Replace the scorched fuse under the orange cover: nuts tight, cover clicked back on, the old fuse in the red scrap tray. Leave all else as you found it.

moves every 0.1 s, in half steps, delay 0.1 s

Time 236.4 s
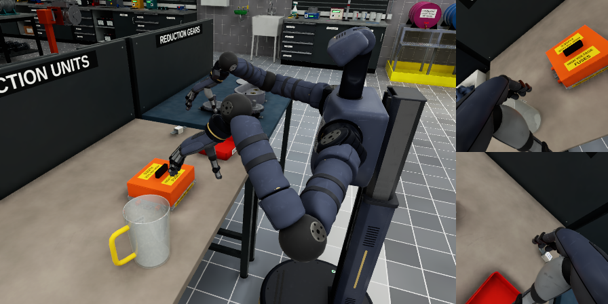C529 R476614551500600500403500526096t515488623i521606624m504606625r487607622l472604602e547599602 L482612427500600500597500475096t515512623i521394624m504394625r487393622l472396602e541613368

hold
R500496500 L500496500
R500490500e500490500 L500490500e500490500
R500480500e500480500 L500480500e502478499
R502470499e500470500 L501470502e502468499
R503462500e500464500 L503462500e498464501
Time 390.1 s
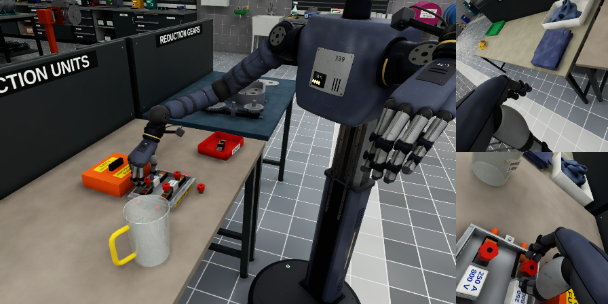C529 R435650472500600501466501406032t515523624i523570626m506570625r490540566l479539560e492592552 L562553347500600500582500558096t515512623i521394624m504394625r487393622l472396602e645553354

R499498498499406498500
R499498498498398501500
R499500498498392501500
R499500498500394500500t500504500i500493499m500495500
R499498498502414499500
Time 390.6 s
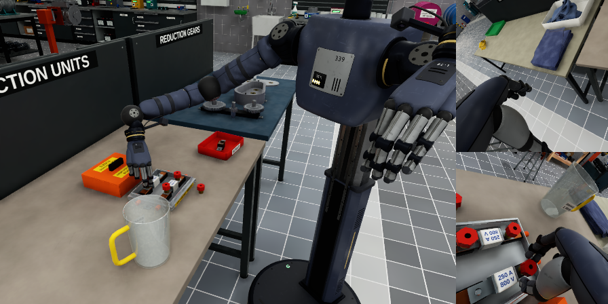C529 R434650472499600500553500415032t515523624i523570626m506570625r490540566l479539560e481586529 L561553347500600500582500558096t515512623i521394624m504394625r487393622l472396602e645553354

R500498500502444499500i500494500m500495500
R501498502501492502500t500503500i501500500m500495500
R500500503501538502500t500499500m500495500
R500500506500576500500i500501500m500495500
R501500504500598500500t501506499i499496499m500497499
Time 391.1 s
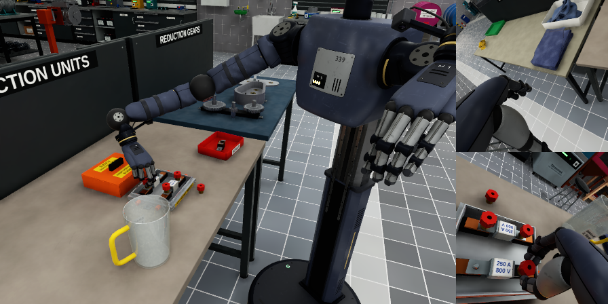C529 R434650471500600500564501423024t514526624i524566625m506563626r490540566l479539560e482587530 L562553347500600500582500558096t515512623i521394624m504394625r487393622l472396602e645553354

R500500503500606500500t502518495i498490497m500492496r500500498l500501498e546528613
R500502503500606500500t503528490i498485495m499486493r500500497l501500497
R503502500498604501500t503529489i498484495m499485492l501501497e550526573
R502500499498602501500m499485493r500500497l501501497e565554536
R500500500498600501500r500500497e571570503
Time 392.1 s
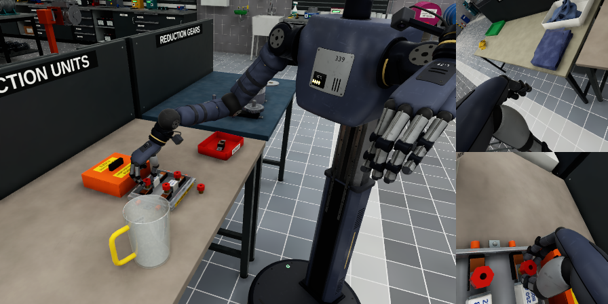C529 R434650472501600500408501462019t514529624i525563625m505563625r490540559l479540554e509611540 L562553347500600500582500558096t515512623i521394624m504394625r487393622l472396602e645554354

R500498500501550502500
R500498500501522502500r499501498l500501498
Rt505525491i497487496m500486494
Rt504520494i497490497m501489496
Rr500502499
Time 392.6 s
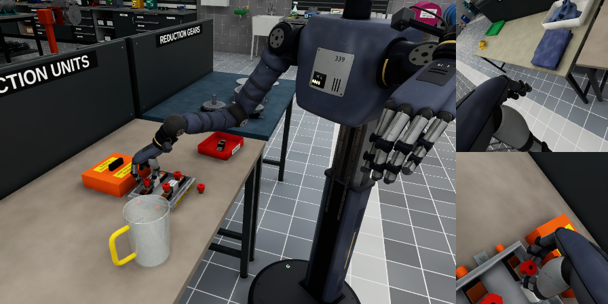C529 R434650472500600500400500491019t514529624i524563625m505563625r490542556l478542551e512614534 L561553347500600500582500558096t515512623i521394624m504394625r487393622l472396602e645553354

R499500498500508500500
R499500498500520500500
R500500500500534500500
R500500500500548500500t503524492i498488496m499488495
R500500500500556500500t503527490i498487495m499487494
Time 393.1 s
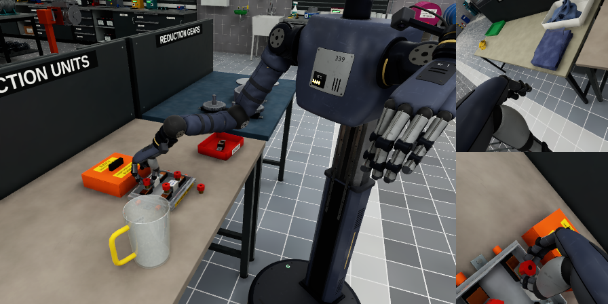C529 R434650472500600500400500509020t515528624i523563625m507563626r490543555l478542551e513616527 L562553347500600500582500558096t515512623i521394624m504394625r487393622l472396602e645553354

R499500498500560500500t504530488i498485494m499486493
R499500498500560500500
R500498500500560500500i498486495
R500498500500548500500e488488452
R499498498502528499500
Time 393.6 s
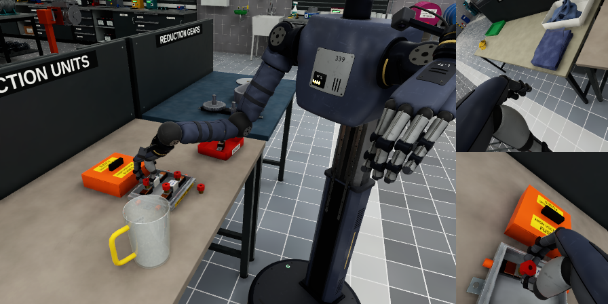C529 R434650472500600500419500559019t514529624i524563625m507563625r490543555l478542551e513615511 L562553347500600500582500558096t515512623i521394624m504394625r487393622l472396602e645553354

R499498498502514499500
R500498500500510500500
R500498500500510500500
R499498498500510500500t505526491i497487496m499487494
R499498498500508500500t504520494i498490497m499489496
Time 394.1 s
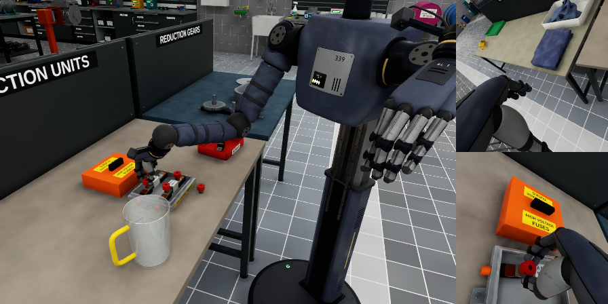C529 R434650472500600500428500570019t514529624i524563625m507563625r490543555l478542551e512614508 L561553347500600500582500558096t515512623i521394624m504394625r487393622l472396602e645553354

Rt505522493i498489496m499489495
Rt505525491i498487495m499487494
Rt505528489i498486494m499486493
Rt504525491i498487496m500488495
Rt502513497i499494499m500494498
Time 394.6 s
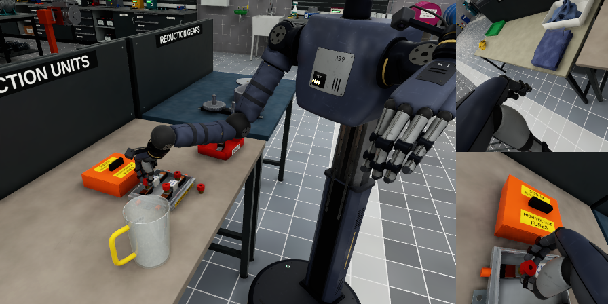C529 R435650472500600500430500572020t515529624i524563625m506563626r490543555l478542551e512613507 L562553347500600500582500558096t515512623i521394624m504394625r487393622l472396602e645553354

Rt500499500i499500500m501500500
R498496501t500498500i500501500m500501500
Rt500497500i500503500m500503500
R500498500500488500500t500497500i500504500m500504500
R500500500500466500500t501496500i500505500m500506500r500499502l500499501
R501502502500438500500t501498500r500496504l501497503e502512577
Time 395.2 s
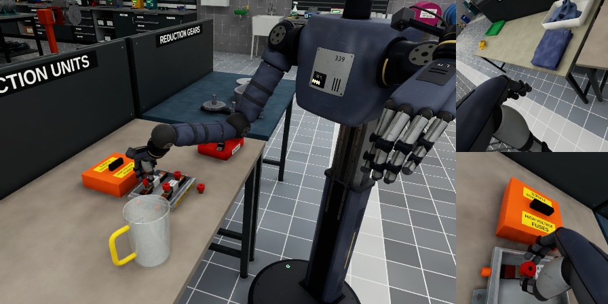C529 R434649471500600500423500563029t514524624i524568625m506568626r490543556l478542551e512614510 L561553347500600500582500558096t515512623i521394624m504394625r487393622l472396602e645553354

R501502502500410500500r500499505l500499504
R501502504500394500500m501500499r500499503l500499503
R501502502500388500500r500500506l500499506e488482621
R503500500499386498500
R502500499499386498500r500500505
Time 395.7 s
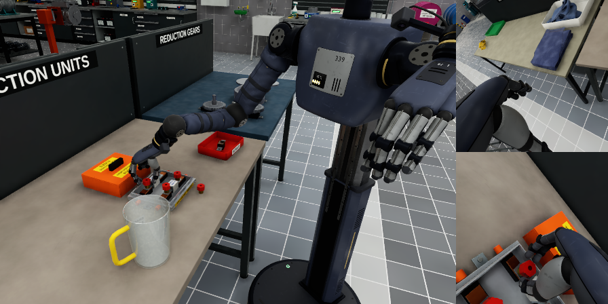C529 R434650472500600501403500475032t515523624i524570625m507570625r490540564l478539558e509611539 L562553348500600500582500558096t515512623i521394624m504394625r487393622l472396602e645554354

R500500500497392500500r500500502
R498498501497400500500
R498498501499404498500
R498498501499406498500
R498500501497408500500
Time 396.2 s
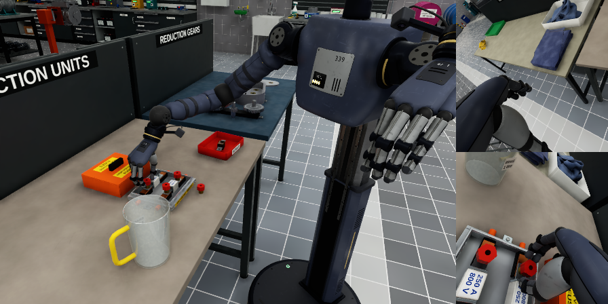C529 R434650472500600501462501407032t515523624i524570625m507570625r490540566l478539559e496597551 L561553347500600500582500558096t515512623i521394624m504394625r487393622l472396602e645554354

R498500501499404498500
R499500498499398498500i500499500
R499496498499406498500t500504500i500495500m500496500
R499498498500426500500
R500498500500460500500t500504500i500494500m500496500
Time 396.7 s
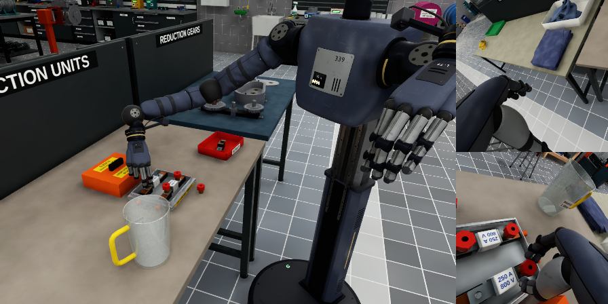C529 R434650472500600500542500409026t515526624i524566626m507567625r490540566l478539559e485590535 L561553347500600500582500558096t515512623i521394624m504394625r487393622l472396602e645554354

R501500502500498500500t500504500i499494500m500496500
R503500503500522500500t500499500i499500500m500496500
R500500503500528500500m500496500
R498502501500522500500t501507498i499494498m500498499
Rt502519495i499488497m499492497r500500498l501501498
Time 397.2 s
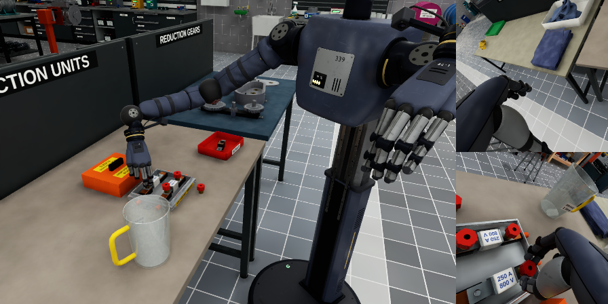C529 R434650471500600500532500405023t515526624i523565626m507564626r490540566l478539559e486592537 L562553348500600500582500558096t515512623i521394624m504394625r487393622l472396602e645554354

Rt503529490i498483495m499487494r500500497l501501497
R498500501t503530489i498483494m499486493
Ri497483494r500500497l501500498
R498500501498508501500i497483494m499486494r500500497l501500498
R500500500500522500500l500500498
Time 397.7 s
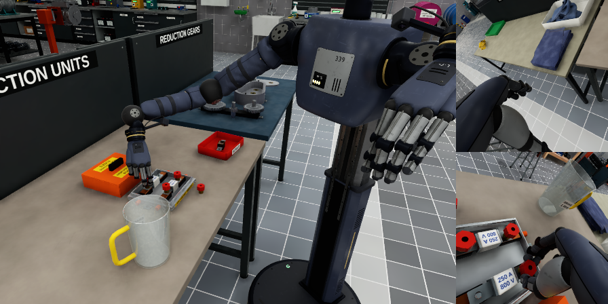C529 R434650471500600500529500404019t515529624i524563626m506563625r490540562l479540556e487592539 L562553347500600500582500558096t515512623i521394624m504394625r487393622l472396602e645554354

R500500500500538500500r500500497l500500498
R498500501500554500500
R498500501500564500500m500487494r500501497l500501498
R498500501500566500500
R498500501500566500500
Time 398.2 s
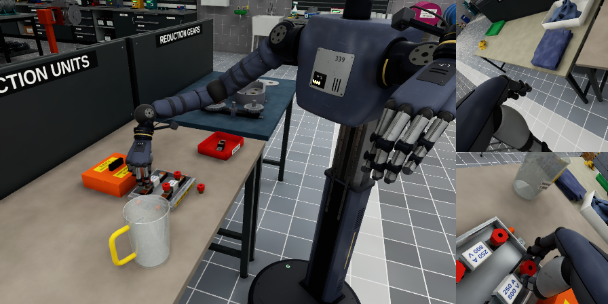C529 R434650471500600500481500402019t515529624i524562626m506563625r490541558l479540553e493595549 L562553347500600500582500558096t515512623i521394624m504394625r487393622l472396602e645554354

R500500500500566500500r500501498l500501498
R500500500500566500500e530524511
R500500500500566500500
R498500501500556500500t505530488r499501499
R500500500500486500500
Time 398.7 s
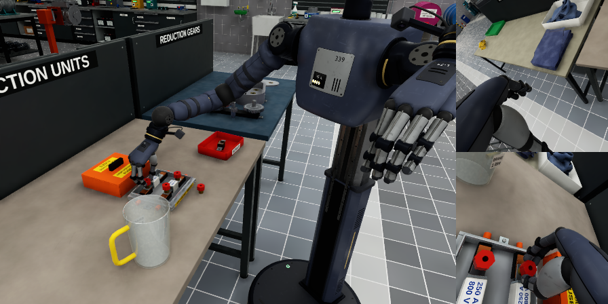C529 R434650471500600500431500428019t513529624i524562626m507563625r490542556l478541551e501601551 L562553347500600500582500558096t515512623i521394624m504394625r487393622l472396602e645554354

hold
hold
hold
Ri496482493r500501500
R500500500500504500500
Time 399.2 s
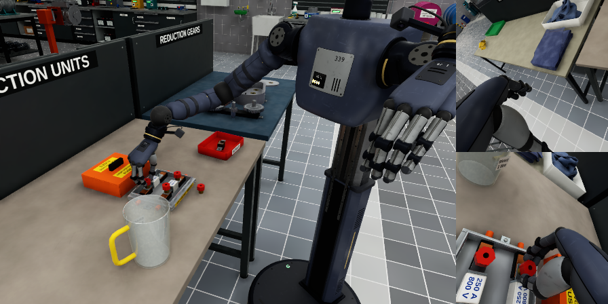C529 R434650471500600500442500418019t515529624i524562626m506563625r490543556l478541551e498598552 L561553347500600500582500558096t515512623i521394624m504394625r487393622l472396602e645554354

R500500500500516500500
R500500500500528500500
R500500500500534500500
R498500501500532500500
R498500501500520500500
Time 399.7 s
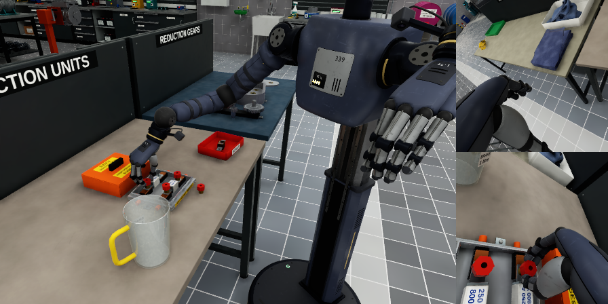C529 R434650471500600500425500433019t513529624i523562626m506563625r490543556l478541551e501602551 L562553347500600500582500558096t515512623i521394624m504394625r487393622l472396602e645554354

hold
hold
R498500501500502500500
R498500501500516500500t508530488
R498500501500528500500
R500500500500534500500
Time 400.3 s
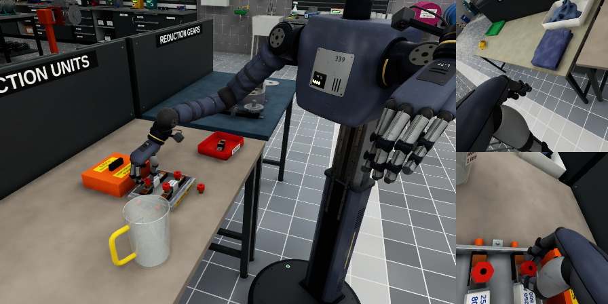C529 R434650471500600499419500442019t513529624i523562626m506563625r490543556l478541551e503604549 L562553347500600500582500558096t515512623i521394624m504394625r487393622l472396602e645554354

R500500500501534502500
R498500501501522502500
hold
hold
hold
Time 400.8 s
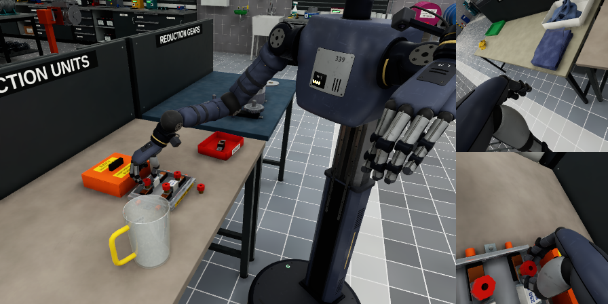C529 R434650471500600500409500458019t512529624i523562626m507563625r490543556l478541551e505607546 L562553347500600500582500558096t515512623i521394624m504394625r487393622l472396602e645554354

R500500503502516499500
R500500503502530499500
R498500501500536500500t510530488m499486494
R500498503500534500500
R500498503500524500500
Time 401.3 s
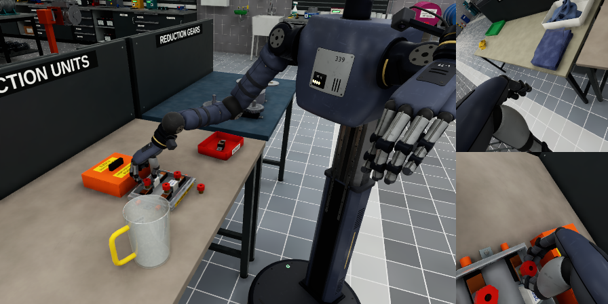C529 R434650471500600500403500477019t511529624i523561625m507564625r490543556l478541551e507609542 L562553347500600500582500558096t515512623i521394624m504394625r487393622l472396602e645554354

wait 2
Rt513530488
Rt510523492i498487495m499489495
Rt504508499i499495499m500496499
R500498503t500499500i500501500m500501500
Rt500498500i499502500m500502500
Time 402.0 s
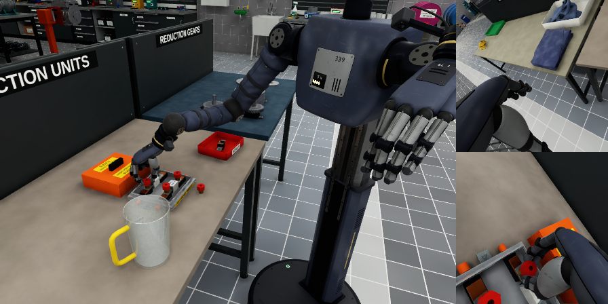C529 R434650471500600500401500484020t511528624i524562626m507565625r490543556l478541551e508611539 L561553347500600500582500558096t515512623i521394624m504394625r487393622l472396602e645554354

R501496502t500497500i499504500m500503500
R501484502t500497500i499504500m500504500
R504472502500494500500t502497500i500506500m500504500r500498502l500499502
R520468502500474500500t503497500i500506499m500504500r500499504l500499503
R542470503500454500500r500498507l501498506
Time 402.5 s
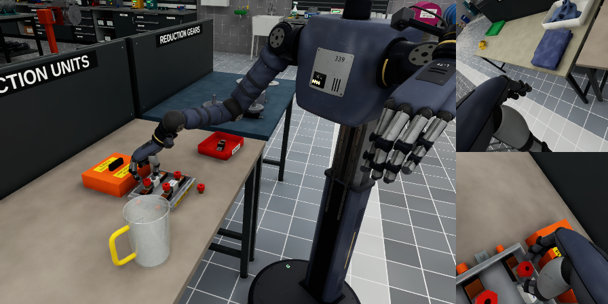C529 R435646472500600500402500480031t512524624i523569626m507570625r490542557l478541552e507609542 L561553347500600500582500558096t515512623i521394624m504394625r487393622l472396602e645554354

R569482507500440500500t502499500i500502500m499501500l500500504
R590494510499432498500r500500504l500500502
R600500509499428498500t501500500r500500502l500500502
R600500509500426500500r500500502
R600500509500426500500
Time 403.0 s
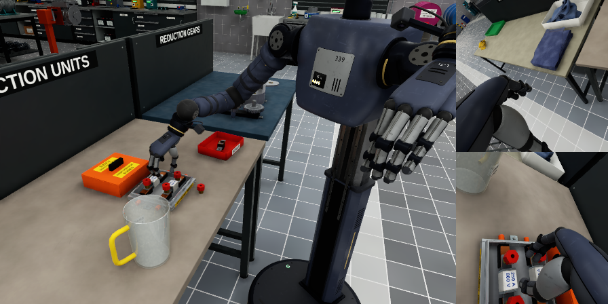C529 R453642473500600500425500434034t514523624i523572626m506571626r490541564l478540557e509603560 L562553347500600500582500558096t515512623i521394624m504394625r487393622l472396602e645554354

R600502509499428498500r500500502l501500502
R592510509500430497500r500499501
R577520508500432497500
R548526504499446498500
R520530502499464498500
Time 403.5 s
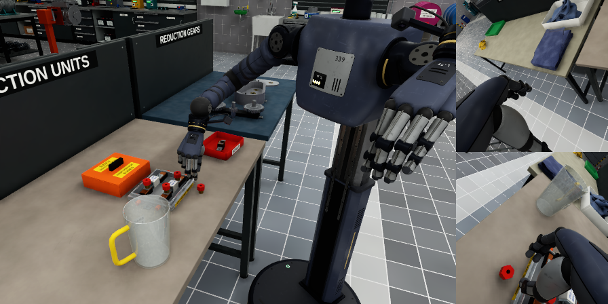C529 R479645476500600500486500401034t514523624i523572626m506571626r490540566l479540559e507589574 L562553347500600500582500558096t515512623i521394624m504394625r487393622l472396602e645554354

R504520499499480498500
hold
hold
hold
R498514501
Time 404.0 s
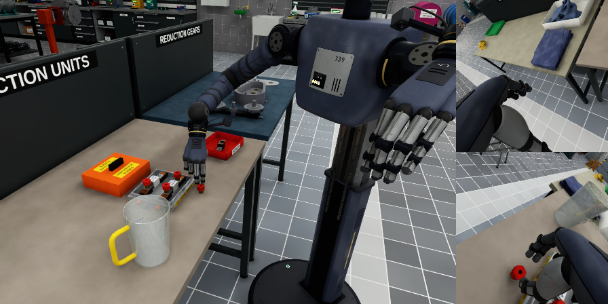C529 R480648476500600500498500400034t514523624i523572626m506571626r490540566l479540559e506589573 L561553347500600500582500558096t515512623i521394624m504394625r487393622l472396602e645554354

R498528501
R498536501
R498534501t501503501i501495500m500495500
R500528500t501504501i501494500
R500522500t500504500i500494500m500495500
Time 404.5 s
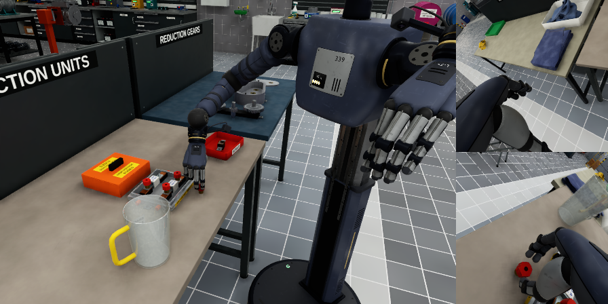C529 R480656476500600500498500400031t515524624i524569626m506569626r490540566l479540559e507592572 L561553347500600500582500558096t515512623i521394624m504394625r487393622l472396602e645554354

Rt500506500i500494500m500494500
Rt500506500i500494500m500494500
Rt500500499i500496500m500497500
Rt501507498i499497499m500498498
Rt501514496i499495498m500495497r500500497l500500498
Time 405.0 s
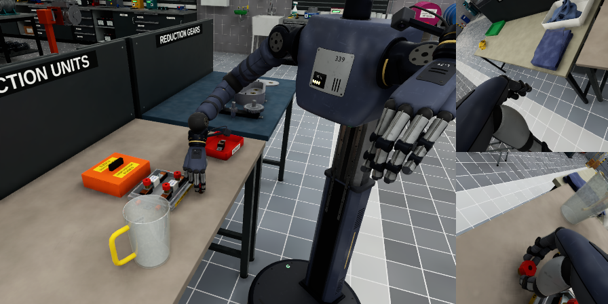C529 R480657476500600500498500400023t515526625i524563626m506564626r490540566l479540559e508593572 L562553347500600500582500558096t515512623i521394624m504394625r487393622l472396602e645554354

Rt502520494i498493497m500493496
R500498500t502518495i499492497r500500497l501500497
R500480500500492500500i498490497m500492497r500500497
R500458500500480500500t501517495l501501498
R496430501500460500500r500500497l500500498
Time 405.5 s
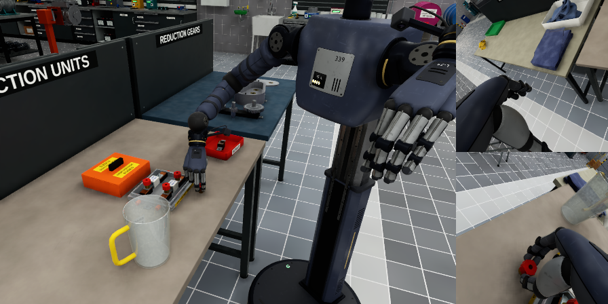C529 R480655476500600500502500400020t515529624i524563625m506564625r490540562l479540556e506590572 L562553347500600500582500558096t515512623i521394624m504394625r487393622l472396602e645554354

R488416505502442499500e456470485
R456430516502430499500r500501497l500500498e453482466
R426458527500426500500
R407480532500428500500
R399494536502432499500r500501498l500501498
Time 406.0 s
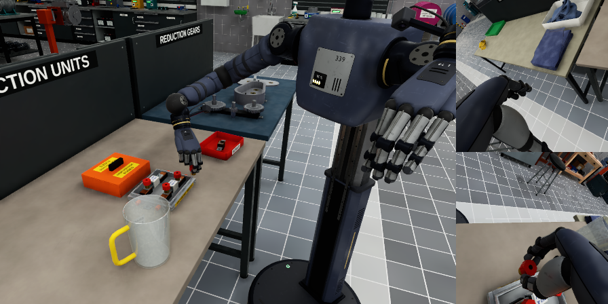C529 R469639480499600500556500417020t515529624i524563626m506564625r490541558l479540553e493586562 L562553347500600500582500558096t515512623i521394624m504394625r487393622l472396602e645553354

R398498537500434500500
R402502536500436500500
R415512530500438500500r499501499l500501499
R436524523503442500500
R464534513503456500500
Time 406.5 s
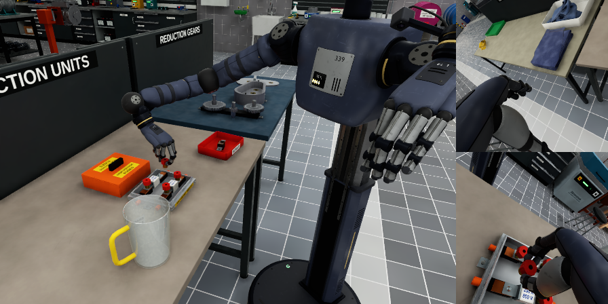C529 R444640489501600499593499462020t515529624i523563626m506564625r490542556l478542551e481583538 L561553347500600500582500558096t515512623i521394624m504394625r487393622l472396602e645553354

R488536505501472502500
R500526503
R500510503501496502500
hold
R500500500501500502500
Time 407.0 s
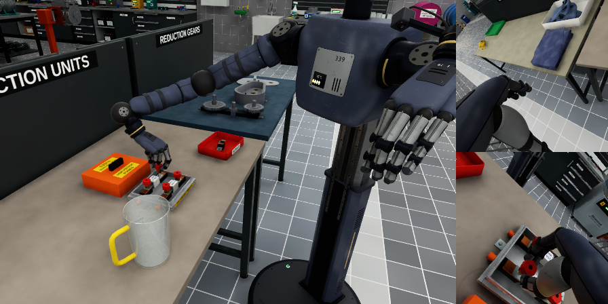C529 R441646490501600500598499479020t515529624i523563626m506564625r490542556l478542551e479583532 L562553347500600500582500558096t515512623i521394624m504394625r487393622l472396602e645553354

hold
hold
R502502499
R502504499
R500508500
